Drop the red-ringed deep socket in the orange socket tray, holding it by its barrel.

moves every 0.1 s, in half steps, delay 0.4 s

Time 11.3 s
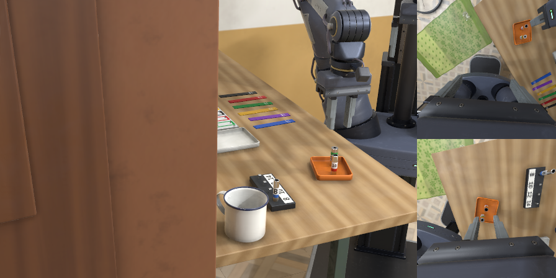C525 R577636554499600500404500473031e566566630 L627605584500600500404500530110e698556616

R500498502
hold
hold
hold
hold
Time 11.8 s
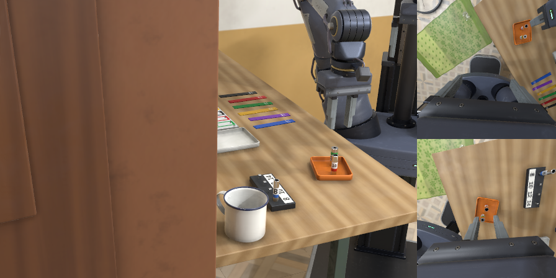C525 R577636554499600500404500473031e566566630 L627605584500600500404500530110e698556616

hold
hold
hold
hold
hold
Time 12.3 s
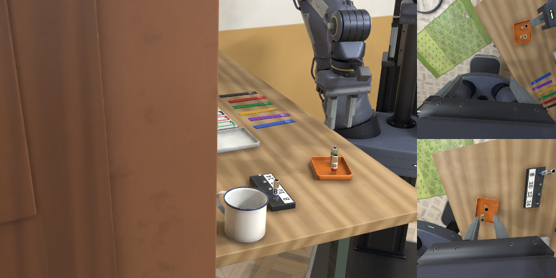C525 R577636554499600500404500473031e566566630 L627605584500600500404500530110e698556616

done
